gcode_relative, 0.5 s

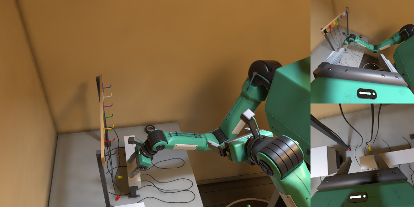R 660 -375 222, 53 -22 -82, -36 -93 2, 72. L 517 25 714, -15 -81 -56, -99 14 6, 110. Camera 983 425 1329, -37 -67 -64, -87 49 0

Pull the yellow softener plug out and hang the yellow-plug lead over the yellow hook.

T1 G91 G1 X-66.5 Y27.1 Z36.1 A0.0 B-0.1 C-0.5 S80.0
T2 G91 G1 X-0.3 Y0.4 Z0.1
